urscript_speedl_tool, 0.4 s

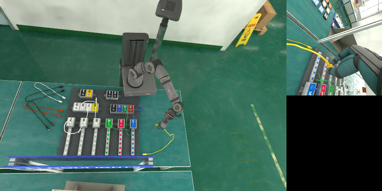R 280 1099 347, -31 94 13, -41 0 -91, 2, tips 13 29 104, 13 49 105, 6 38 53. Base. Camera 1366, 13 88 46, 99 -15 0

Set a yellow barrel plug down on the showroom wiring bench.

speedl(in_tool([-0.043, -0.225, -0.045, 0.08, 0.01, 0.22]), a=5)
rq_move(255)
set_thumb([0.000, 0.000, 0.000])
set_index([0.000, 0.000, 0.000])
set_middle([0.000, 0.000, 0.000])
set_base([0.000, 0.000, 0.000])
